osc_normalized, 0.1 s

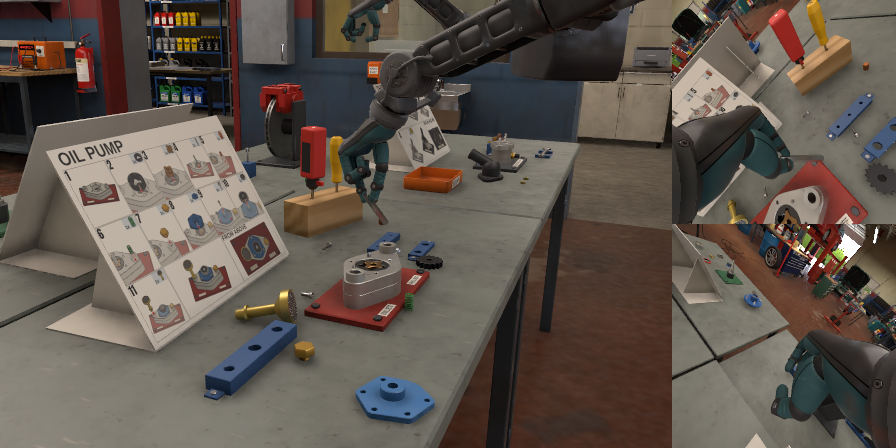R 441 -417 388, 1 0 -100, 100 2 1, 13, tips 17 27 107, 17 67 108, 6 43 74, -10 41 66. L 403 386 145, -10 15 -98, -83 54 16, 0, tips 15 -37 124, 16 -56 126, 7 -45 63, -10 -43 55. Base. Camera 397 1468 417, 6 -96 -29, -100 -6 1

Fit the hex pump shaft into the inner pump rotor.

[0.000, 0.000, 0.000, 0.000, 0.000, 0.000, 0.74, 0.000, 0.000, 0.000, 0.000, 0.000, 0.000, 0.000, 0.000, 0.000, 0.000, 0.000, 0.000, -0.012, 0.080, 0.011, 0.088, -0.099, 0.009, 1.00, 0.000, 0.000, 0.000, 0.000, 0.000, 0.000, 0.000, 0.000, 0.000, 0.000, 0.000, 0.000, 0.000, 0.000, 0.000]
